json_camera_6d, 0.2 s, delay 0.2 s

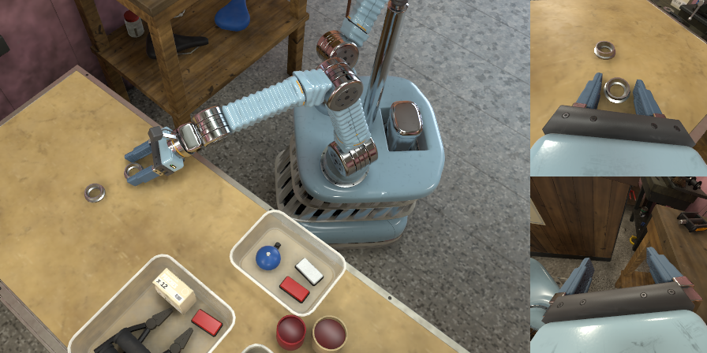R -41 -594 1550, -67 73 8, -74 -67 -3, 94. L -308 -18 1205, -86 41 31, -22 -83 51, 56. Camera 1961, -1 -51 -86
{"right": {"position": [-0.041, -0.594, 1.550], "rotation": [-0.037, 0.081, -0.996, -0.738, -0.674, -0.028], "gripper": 0.094}, "left": {"position": [-0.308, -0.018, 1.205], "rotation": [-0.464, -0.368, -0.806, -0.220, -0.833, 0.507], "gripper": 0.056}}

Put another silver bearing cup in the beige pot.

{"right": {"position": [-0.040, -0.594, 1.550], "rotation": [-0.036, 0.081, -0.996, -0.738, -0.675, -0.029], "gripper": 0.094}, "left": {"position": [-0.307, -0.017, 1.207], "rotation": [-0.463, -0.361, -0.809, -0.220, -0.838, 0.500], "gripper": 0.040}}
